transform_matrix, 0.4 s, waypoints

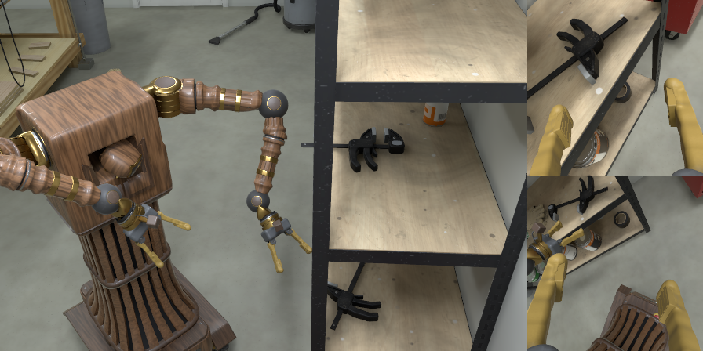R 437 -21 870, 36 50 -79, 9 -86 -51, 98. L 504 330 618, 77 1 -64, -4 -100 -6, 100. Camera 1368 -436 1842, -62 48 -61, 64 77 -4
right matrix: 0.930 0.095 0.355 0.437 -0.105 -0.857 0.505 -0.021 0.352 -0.507 -0.787 0.870; gripper: 0.098
left matrix: 0.639 -0.038 0.769 0.504 -0.068 -0.998 0.007 0.330 0.766 -0.057 -0.640 0.618; gripper: 0.100

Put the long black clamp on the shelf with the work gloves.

right matrix: 0.932 0.095 0.349 0.436 -0.102 -0.856 0.507 -0.021 0.347 -0.509 -0.788 0.870
left matrix: 0.635 -0.042 0.772 0.506 -0.074 -0.997 0.007 0.329 0.769 -0.062 -0.636 0.618
